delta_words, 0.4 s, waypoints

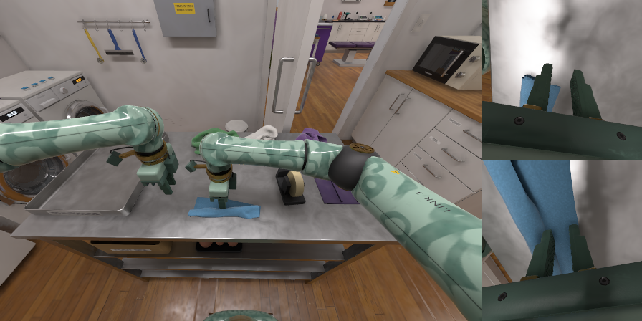R -57 459 273, -1 100 -8, 3 8 100, 20. L -213 394 285, -1 100 -1, -1 1 100, 24. Base. Head 0 45. Camera 477, 0 71 71, 100 0 0

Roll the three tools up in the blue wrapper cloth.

R left 4 away 5 tipaway 5 close 4 L right 0 B500500500 E500500
